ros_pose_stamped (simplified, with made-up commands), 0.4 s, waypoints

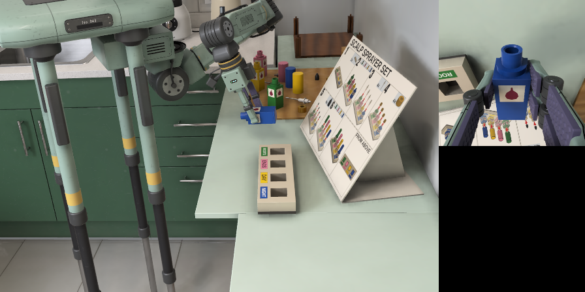R 363 -323 994, 32 -14 -94, 57 82 7, 35. Base. Camera -245 -1577 1585, 33 83 -44, 91 -40 -7
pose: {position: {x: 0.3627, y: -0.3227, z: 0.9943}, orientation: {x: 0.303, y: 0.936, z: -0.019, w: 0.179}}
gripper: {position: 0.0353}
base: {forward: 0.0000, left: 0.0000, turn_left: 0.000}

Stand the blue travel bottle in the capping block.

pose: {position: {x: 0.3433, y: -0.3795, z: 1.0066}, orientation: {x: 0.536, y: 0.801, z: 0.037, w: 0.264}}
gripper: {position: 0.0000}
base: {forward: 0.0001, left: 0.0003, turn_left: 0.000}
